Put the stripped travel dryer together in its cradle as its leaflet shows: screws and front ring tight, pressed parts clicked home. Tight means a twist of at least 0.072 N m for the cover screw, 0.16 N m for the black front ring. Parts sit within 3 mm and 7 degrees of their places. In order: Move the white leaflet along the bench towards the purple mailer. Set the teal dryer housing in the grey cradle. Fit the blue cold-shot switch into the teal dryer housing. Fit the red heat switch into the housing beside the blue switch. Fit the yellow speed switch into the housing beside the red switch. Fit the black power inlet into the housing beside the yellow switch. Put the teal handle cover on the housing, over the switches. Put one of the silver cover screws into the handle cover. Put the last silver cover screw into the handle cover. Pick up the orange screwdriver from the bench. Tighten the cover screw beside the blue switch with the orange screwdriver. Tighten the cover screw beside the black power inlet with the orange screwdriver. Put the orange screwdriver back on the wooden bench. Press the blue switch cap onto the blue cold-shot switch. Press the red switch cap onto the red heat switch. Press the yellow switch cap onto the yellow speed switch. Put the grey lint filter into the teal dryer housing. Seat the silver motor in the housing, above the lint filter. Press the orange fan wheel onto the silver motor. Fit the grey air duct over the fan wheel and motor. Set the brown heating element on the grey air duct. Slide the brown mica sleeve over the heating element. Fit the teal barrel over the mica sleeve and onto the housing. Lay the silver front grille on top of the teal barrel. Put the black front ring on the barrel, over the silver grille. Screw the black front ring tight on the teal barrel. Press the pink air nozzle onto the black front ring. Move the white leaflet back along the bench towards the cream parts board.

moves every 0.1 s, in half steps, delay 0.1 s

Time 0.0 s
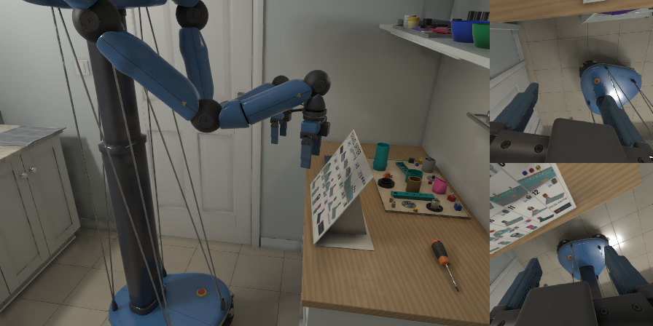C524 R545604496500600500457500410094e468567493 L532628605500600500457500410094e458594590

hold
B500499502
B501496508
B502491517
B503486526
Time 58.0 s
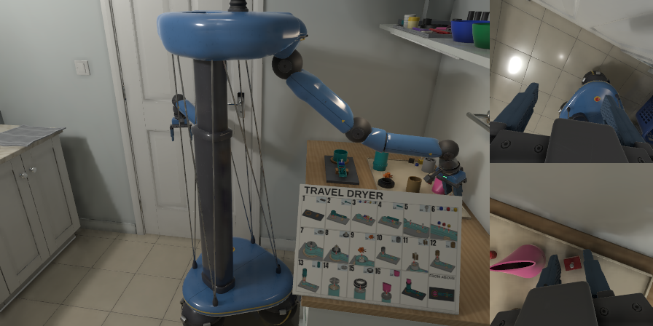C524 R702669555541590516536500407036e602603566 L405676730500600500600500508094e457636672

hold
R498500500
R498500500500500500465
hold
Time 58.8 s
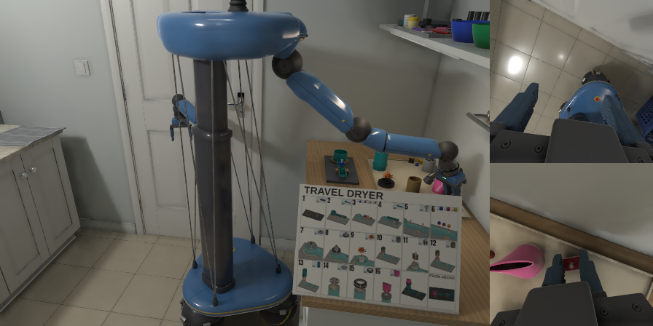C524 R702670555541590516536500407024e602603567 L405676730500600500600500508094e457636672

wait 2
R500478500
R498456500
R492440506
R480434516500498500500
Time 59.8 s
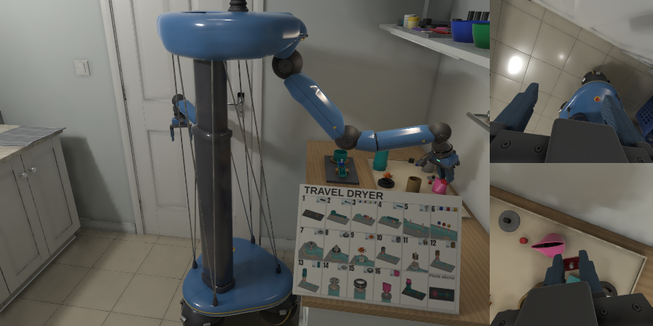C524 R690651564541590517539499408024e588618573 L405676730500600500600500508094e457636672

R392486580502482500500
R392504578500484502500
R406522568500486502500
R426536554502490502500
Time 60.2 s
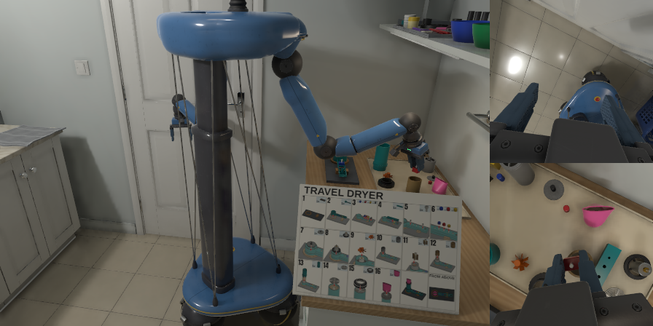C524 R667649580539590521550499413024e570629580 L404676730500600500600500508094e457636672

R448536538502494502500
R466528524
R484516512500498500500
hold
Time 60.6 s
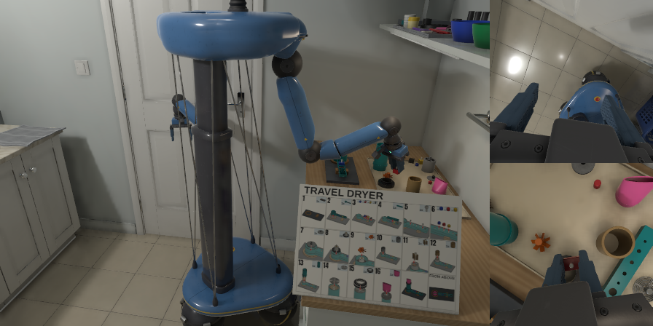C524 R657655587537590523553500415024e561632582 L404676730500600500600500508094e457636672

hold
R500500500
hold
R500494500e500494500 L500494500e500494500
R500482500e500482500 L500482500e500482500
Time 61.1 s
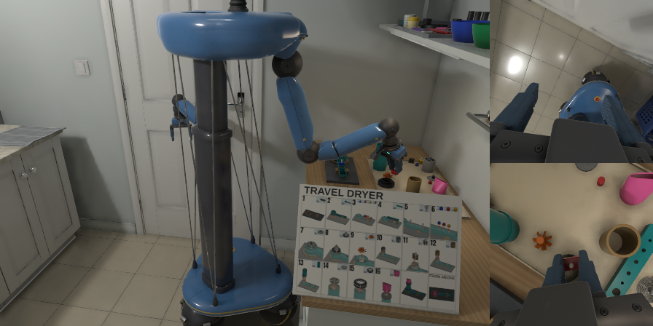C524 R656656588537590523553500415024e561633582 L405676730500600500600500508094e457636672

R500470500e500470500 L500470500e500470500
R498460500e500462500 L498460500e500462500
R498450500e502458500 L498452500e498458502
R500448500e504458500 L500450500e498458502
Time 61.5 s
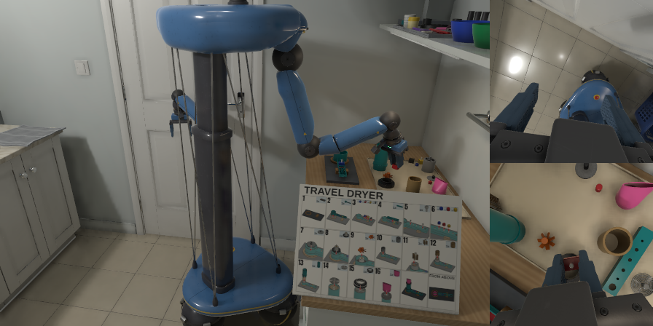C524 R656647588537590523553500415024e561624582 L404667730500600500600500508094e456627672

R500456500e502460500 L502456500e500460500
R500460500e500460500 L500460500e500460500
R500460500e500460500 L500460500e500460500
R500458500e502460500 L500460500e500460500
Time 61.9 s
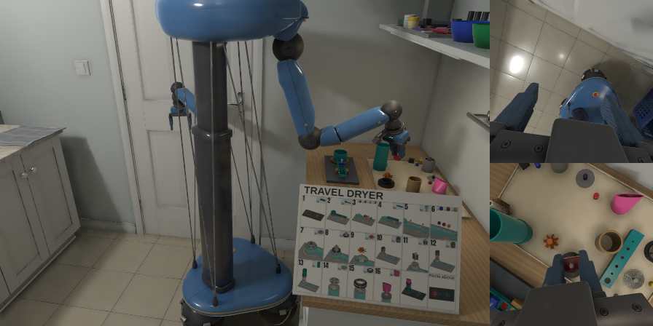C524 R656638588537590523553500415024e561617582 L404658730500600500600500508094e456621672

R500458500e500460500 L500460500e500460500
R500460500e500460500 L500460500e500460500
R500462500e500460500 L500460500e500460500
R500464500e500460500 L500462500e500460500
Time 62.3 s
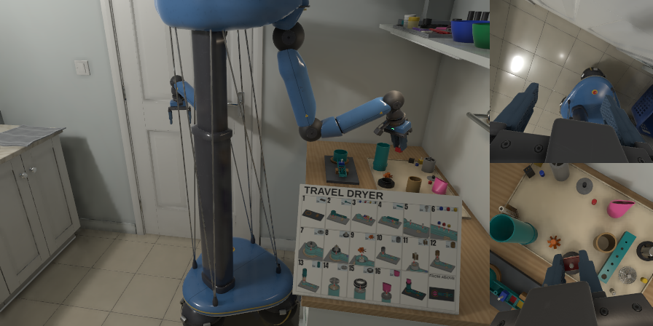C524 R656629588537590523553500415024e561608582 L404649730500600500600500508094e456612672

R500460500e500460500 L500460500e500460500
R500458500e500460500 L500460498e500460500
R500460500e500460500 L500462498e500460500
R500466500e498460500 L500466500e502460498
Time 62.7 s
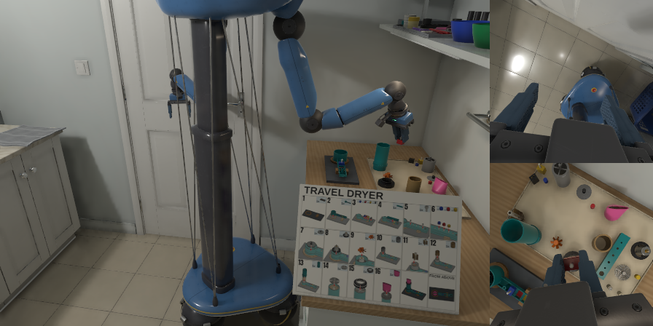C524 R656619588537590523553500415024e561597582 L404639730500600500600500508094e456601672

R500476498e496464500 L500476500e502462498
R500488498e496480500 L500488500e502478498
hold
hold
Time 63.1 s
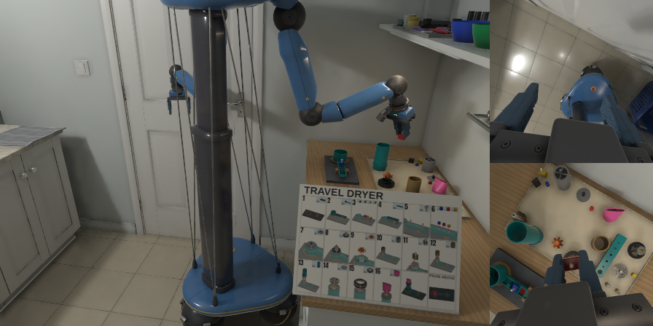C524 R656616588537590523553500415024e560592582 L404636730500600500600500508094e457596672

hold
hold
R480510514500518500500
R458522528500540500500
R446528534500562500500
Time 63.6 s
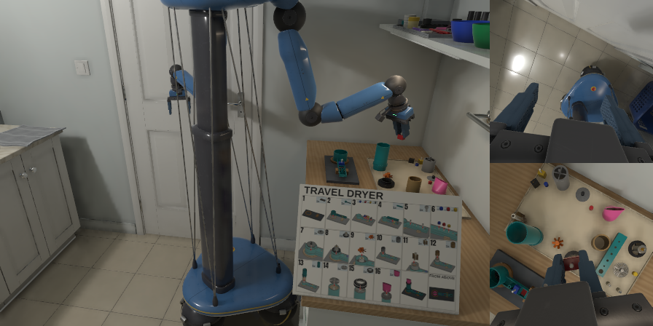C524 R653618590539590519544500410024e554594584 L405636730500600500600500508094e457596672

R442532534500578500500
R442534532500584498500
R448536528500584500500
R450536524502586500500
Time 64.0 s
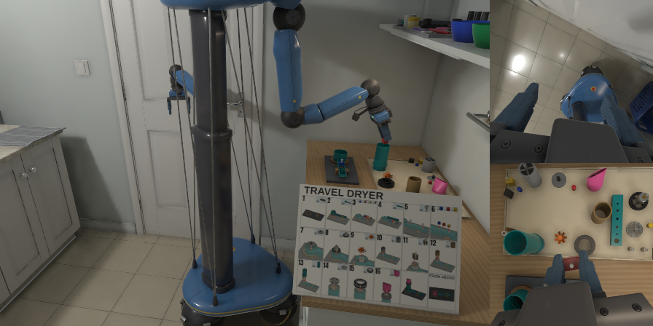C524 R641625597544590494487499401024e540596586 L404636730500600500600500508094e456596672

R452536524502586500500
R450538524500588500500
R446540526500588500500
R442544530502588500500
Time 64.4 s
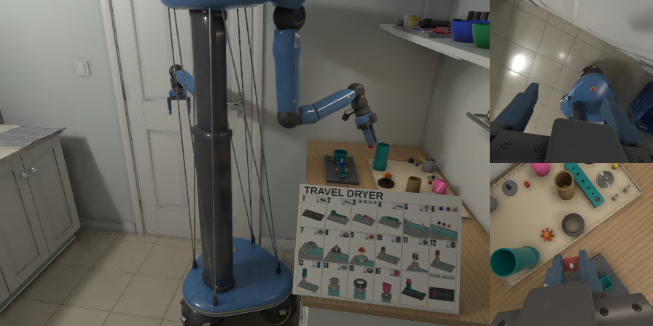C524 R630634602531590468429500430024e541596588 L405636730500600500600500508094e457596672

R440546532502588500500
R434554538502588502500
R430562540502582502500
R438566536500564500500
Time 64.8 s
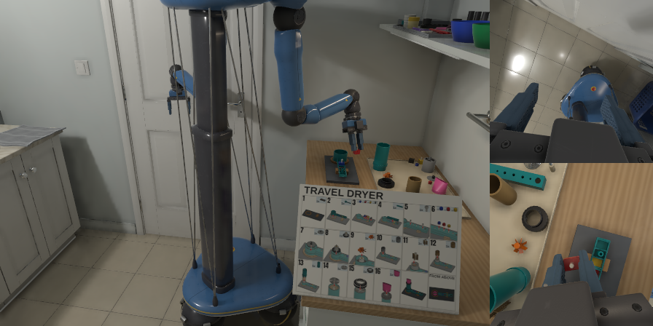C524 R615645610505590456401500489024e546595593 L404636730500600500600500508094e456596672

R454566530500544500500
R474556518502524500500
R490540506
R498522502
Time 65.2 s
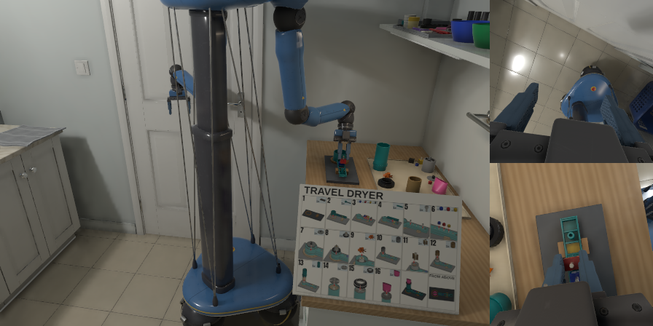C524 R607659616492589456402500517024e548595595 L404636730500600500600500508094e456596672

hold
hold
hold
R502500500516500514500
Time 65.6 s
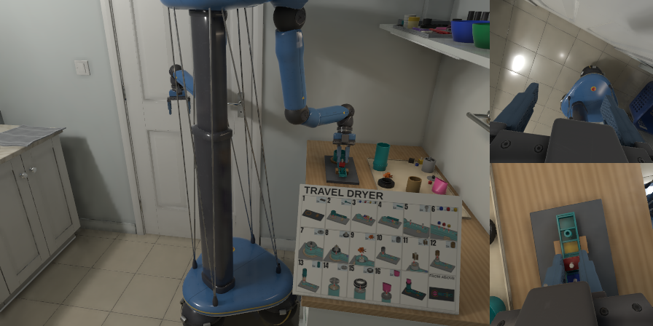C524 R607661616492590457401500517024e548595595 L404636730500600500600500508094e456596672

R502502500528502524500
R502504500520502516500
R502508500506500506500
R502506498
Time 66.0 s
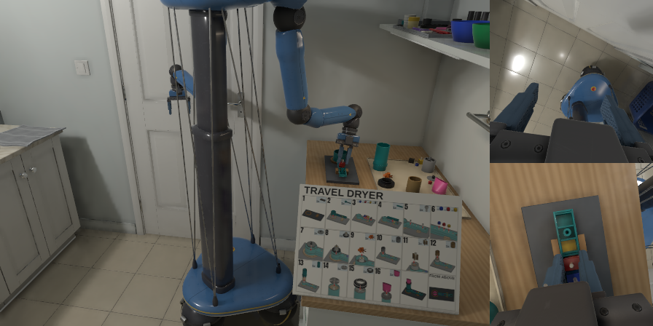C524 R607662616481593469402486517024e550594594 L405636730500600500600500508094e456596672

R502502496498500498500
R498502498486500486500
R496504502474500476500
R498502504480500482500
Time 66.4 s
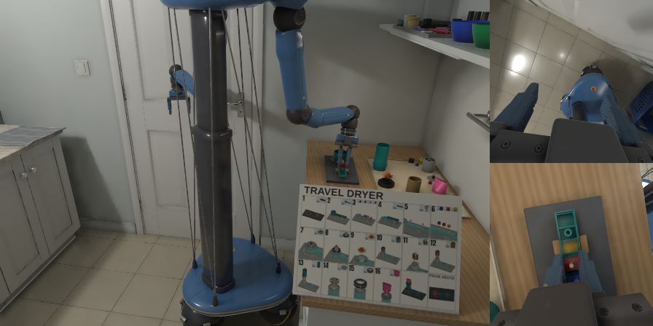C524 R607663616490591459402497518024e548595595 L404636730500600500600500508094e456596672

R500500502
hold
hold
R500504500
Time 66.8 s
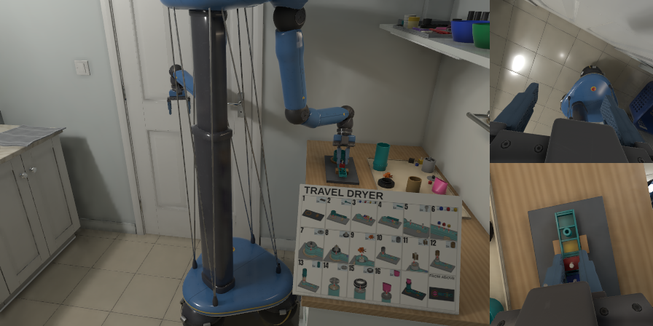C524 R607663616492590457402500518024e548595595 L405636730500600500600500508094e456596672

R498508500500500500510
R498506500500500500508
hold
hold
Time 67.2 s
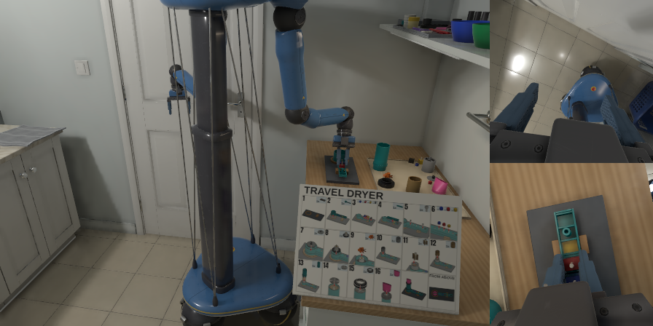C524 R607664616492590457402500518026e548595595 L404636730500600500600500508094e457596672

hold
hold
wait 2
R500470502
R504440504500496500500
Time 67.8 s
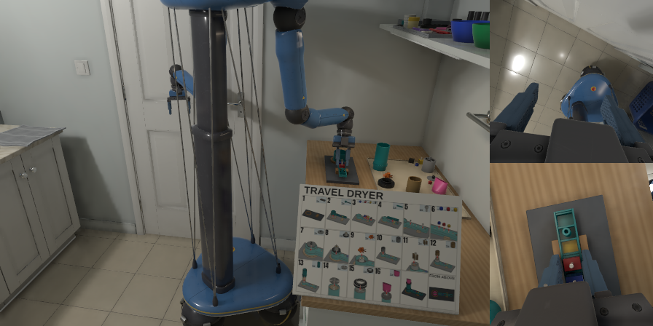C524 R607663616492590457402500518032e548595595 L404636730500600500600500508094e456596672

R522420516500478498500
R540408528500458496509
R556400542498438496500
R566396552496422496500
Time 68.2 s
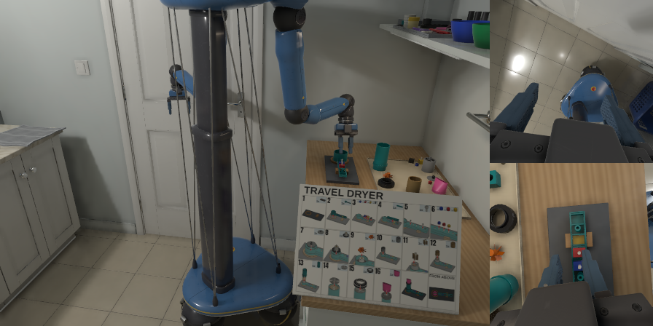C524 R612647619501590457400502501032e548595595 L404636730500600500600500508094e456596672

R566396556496414496500
R566394560496412496500
R564394560496412498500
R562394562496412498500
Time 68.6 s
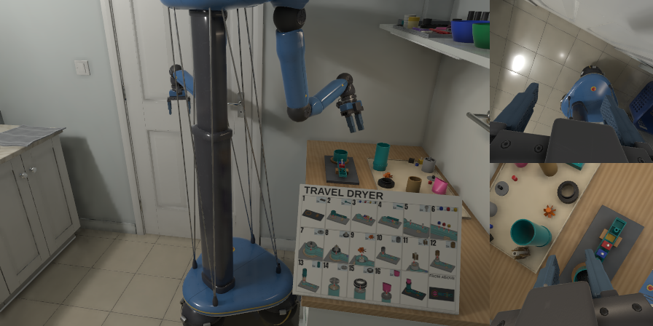C524 R627621633532589467424504436041e553593602 L404636730500600500600500508094e457596672

R560396564496412498500
R558398566496416498500
R556400566498422498500
R554402566500430500500
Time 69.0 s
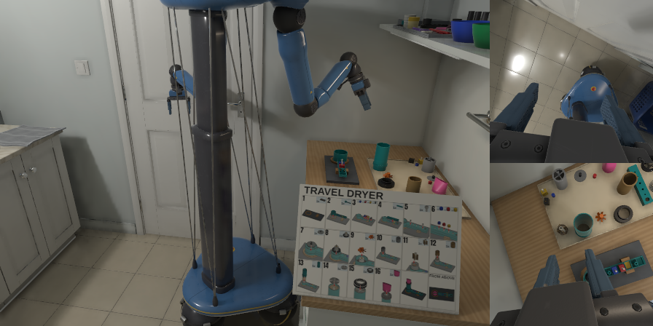C524 R639601646547588489472503404041e560590607 L404636730500600500600500508094e456596672

R548412558500446500500
R542428548500462498500
R530450534500478500500
R518466524500488500500
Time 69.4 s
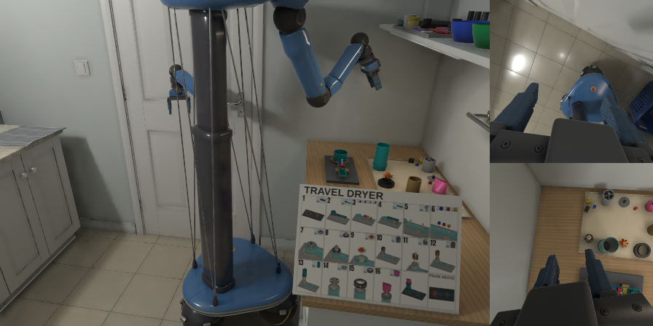C524 R651581660547587510516502401041e575580617 L405636730500600500600500508094e456596672

R508482512
hold
hold
hold
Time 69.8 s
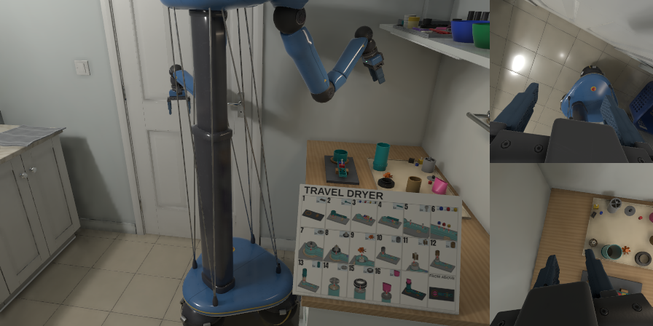C524 R652577662547588511519502402041e577579618 L404636730500600500600500508094e456596672

hold
R500504500 L500504500
R500510500e500512500 L500512500e500512500
R500520500e502522500 L500520500e500524500
R500526500e502530500 L500526500e500530500
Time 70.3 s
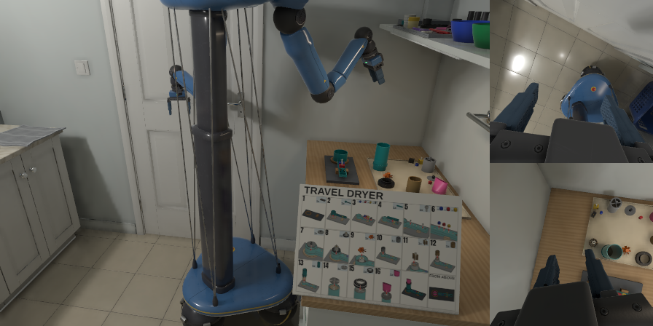C524 R652579662547588511519502402041e577580618 L404638730500600500600500508094e457597672

R500532500e500534500 L500532500e500534500
R500540500e498540498 L500540500e500538500
R500548500e496544496 L500548500e502540498
R500548500e496544496 L500548500e502540498
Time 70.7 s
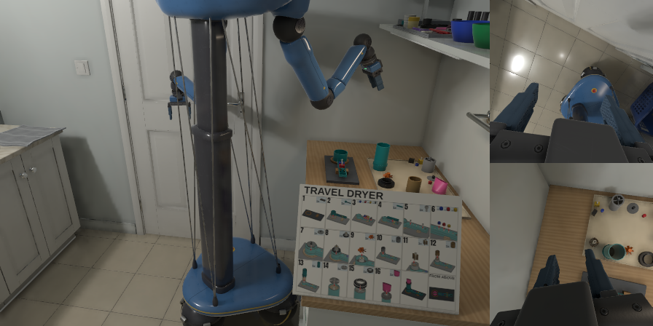C524 R652588662547588511519502402041e577590618 L404646730500600500600500508094e457606672

R500542500e498542498 L500542498e500540500
R500538500e500540500 L500538498e500540500
R500538500e500540500 L500538500e500540500
R500538500e500540500 L500540500e500540500
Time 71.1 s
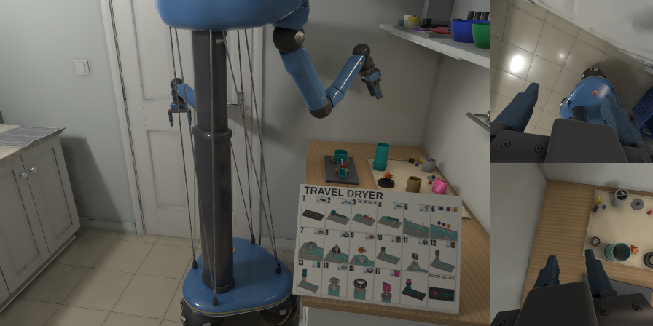C524 R652598662547587511519502402041e576599618 L405656730500600500600500508094e457615672

R500540500e500540500 L500540500e500540500
R500538500e500540500 L500538500e500540500
R500540500e500540498 L500538500e500540500
R500538498e500540500 L498538500e500540500
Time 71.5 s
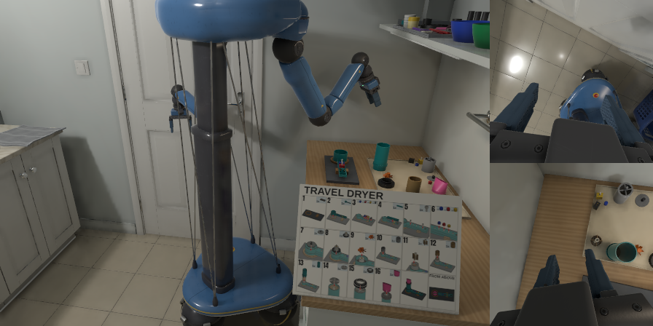C524 R652606662547588511519502402041e576606618 L405664730500600500600500508094e457622672

R500538498e500540500 L500538500e500540500
R500538500e500540500 L500540500e500540500
R500540500e500540500 L500540500e500540500
R500538500e500540500 L500538500e500540500
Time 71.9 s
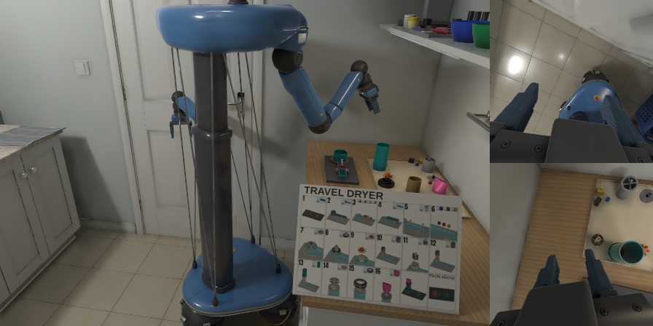C524 R652616662547587511519502402041e576617618 L404674730500600500600500508094e457633672

R500540500e500540500 L500540500e500540500
R500538500e500540500 L500540500e500540500
R500540500e500540500 L500540500e500540500
R500538500e500540500 L500538500e500540500
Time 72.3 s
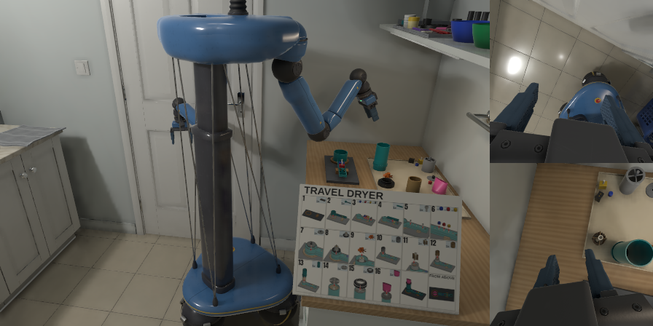C524 R652624662547588511519502402041e576626618 L405683730500600500600500508094e457642672

R498540500e500542500 L500538500e500540500
R500538500e500540500 L500538500e500540500
R500540500e500540500 L500540498e500540500
R500540500e500540498 L500540498e500540500
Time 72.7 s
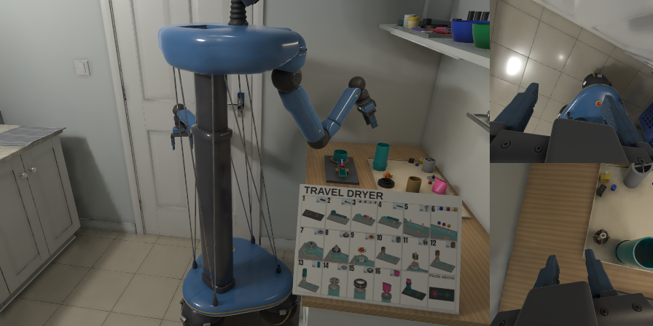C524 R652633662547588511519502402041e576635618 L405692730500600500600500508094e457651672

R500538500e500540500 L500538500e500540500
R500536500e500540500 L500538500e500540500
R500538500e500540500 L498538500e500540500
R500540500e500542498 L500540500e500540500
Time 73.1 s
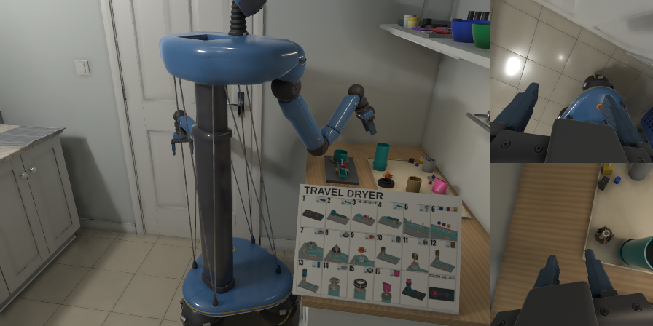C524 R652642662547587511519502402041e577643618 L405701730500600500600500508094e457660672

R500540498e500542498 L500540500e500540500
R500536498e502540500 L500536500e500540500
R500528500e504536504 L500528500e498540502
R500518500e504526504 L500518500e498530502
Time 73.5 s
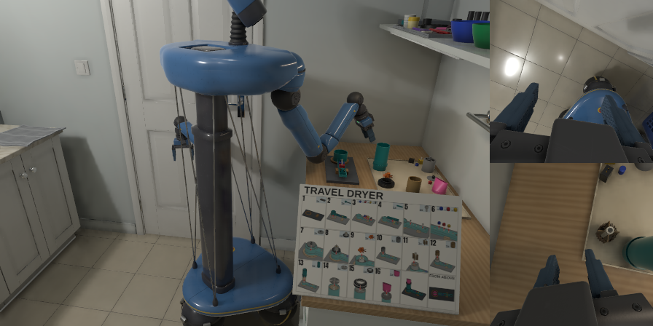C524 R652650662547588511519502402041e577650618 L404708730500600500600500508094e457667672

R500510500e500514500 L500510500e500514500
hold
hold
hold
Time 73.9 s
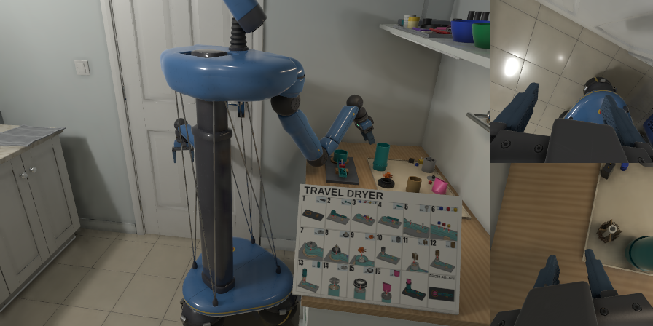C524 R652652662547587511519502402041e577654618 L404711730500600500600500508094e456671672

hold
R526498492500502500500
R558492482500504500500
R588490470500508502500
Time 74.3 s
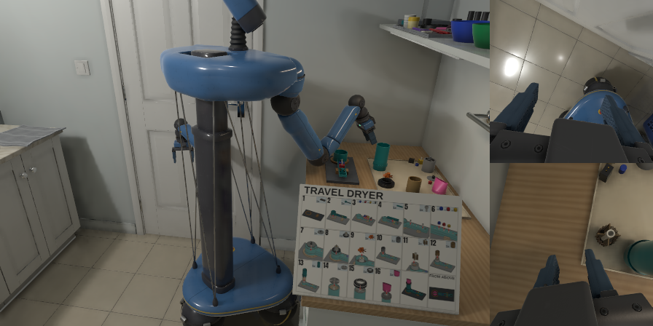C524 R658652660547587510518502402041e581651618 L404711730500600500600500508094e456671672

R608494462498514504500 L500500500
R622500460498518502500
R626506458498520502500
R626514458498520502500
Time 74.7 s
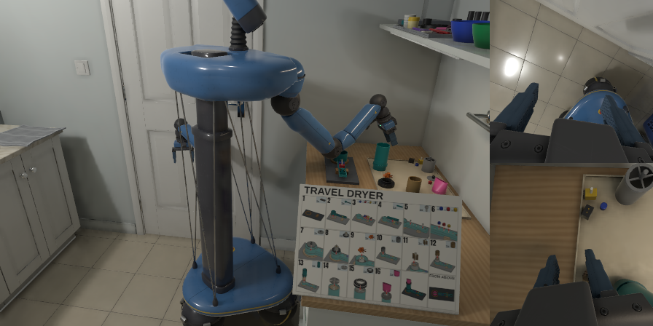C524 R684652651545589503505501400041e596639617 L404711730500600500600500508094e456671672

R620520460500518502500
R604524464500514502500
R586526470500510500500
R560524480500506498500
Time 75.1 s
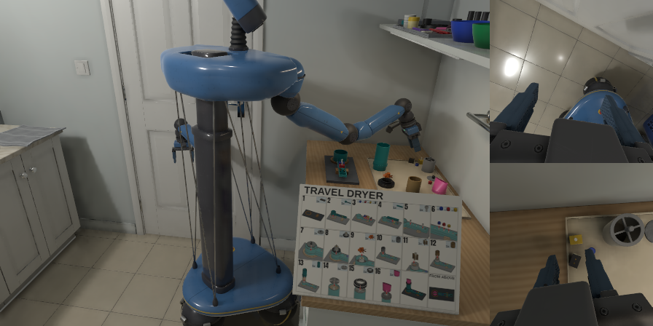C524 R708657644543590497494500400041e610621616 L405711730500600500600500508094e456671672

R536520488
R516512496
hold
hold
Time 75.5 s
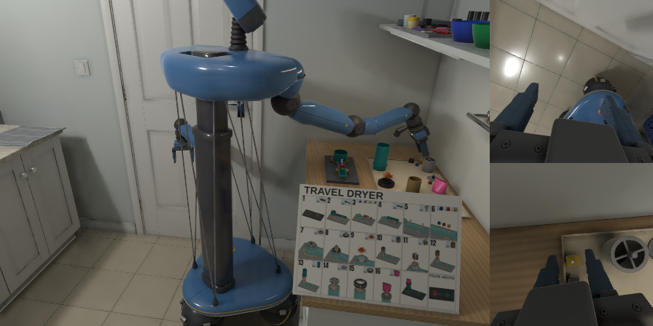C524 R713660642544590497493500400041e613616615 L404711730500600500600500508094e456671672

R500500500500502500500
hold
hold
R500514500
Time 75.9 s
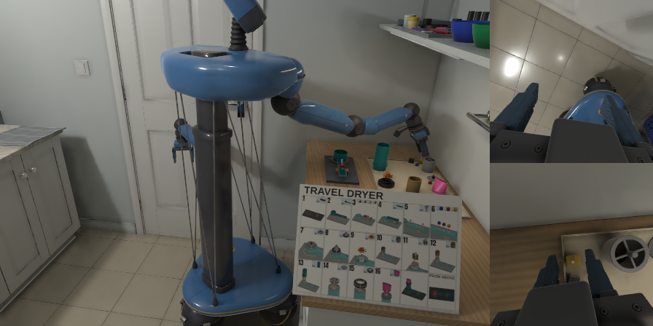C524 R713660642544590496492500400041e613616615 L404711730500600500600500508094e456671672

R500532500
R500538500
R502534500
R500524500
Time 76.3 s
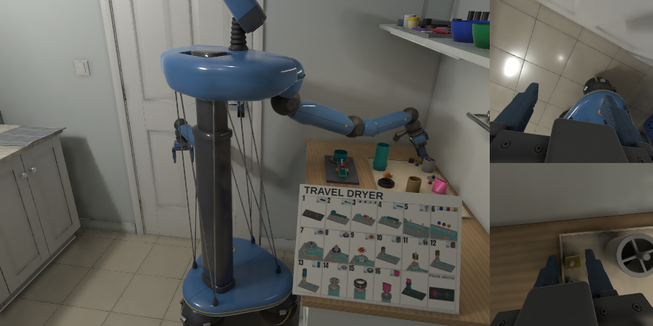C524 R713668642544590496492500400041e613617615 L404711730500600500600500508094e456671672

R500512500
hold
hold
R500500500500500500460
hold
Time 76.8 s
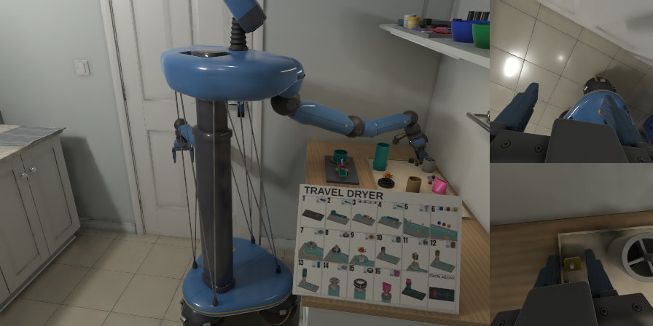C524 R713669642544590496492500400041e613617615 L404711730500600500600500508094e456671672

hold
hold
hold
hold
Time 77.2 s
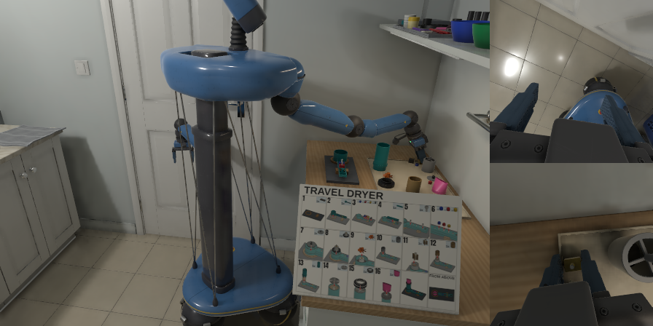C524 R713670642544590496492500400024e613617615 L404711730500600500600500508094e456671672

hold
hold
R496478500
R490456502
R470444508500498500500
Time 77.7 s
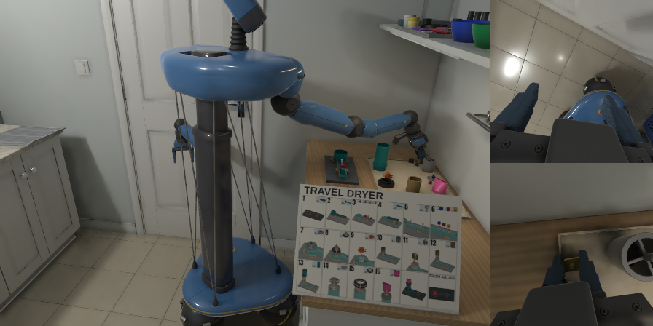C524 R713668642544590496492500400024e612617615 L405711730500600500600500508094e456671672

R444444514500496500500
R420450522500492500500
R402456526500488502500
R388466530500486502500
